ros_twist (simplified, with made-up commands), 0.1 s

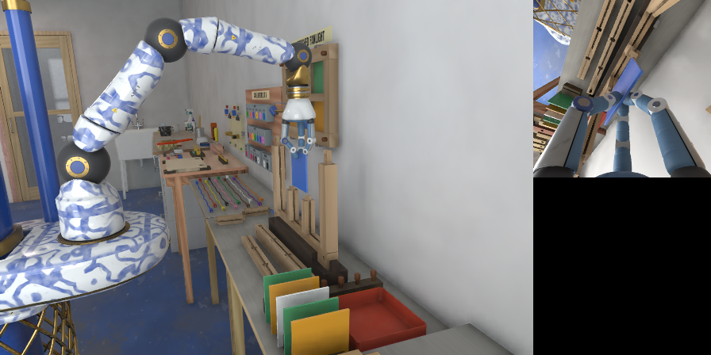R 593 3 1100, 0 0 -100, 100 1 0, 0, tips 0 -9 146, 5 4 145, -5 4 145. Base. Camera 231 -914 1263, 27 94 -22, 96 -29 -4

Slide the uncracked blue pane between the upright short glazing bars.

twist: {linear: {x: 0.001, y: -0.003, z: -0.014}, angular: {x: 0.04, y: 0.01, z: -0.04}}
gripper: {position: 0.038}
thumb: {thumb_x: 0.000, thumb_y: 0.000, thumb_z: 0.000}
index: {index_x: 0.000, index_y: 0.000, index_z: 0.000}
middle: {middle_x: 0.000, middle_y: 0.000, middle_z: 0.000}
cmd_vel: {linear: {x: 0.000, y: 0.000}, angular: {z: 0.00}}
